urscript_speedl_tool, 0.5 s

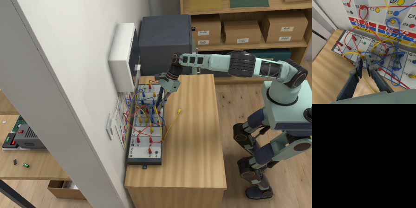R -94 1076 910, -46 82 -34, -58 1 81, 12. Base. Camera 2005, -7 75 65, 100 10 0

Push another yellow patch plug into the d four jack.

speedl(in_tool([-0.066, 0.000, 0.096, 0.00, 0.00, -0.01]), a=5)
rq_move(255)
set_base([0.000, 0.000, 0.000])
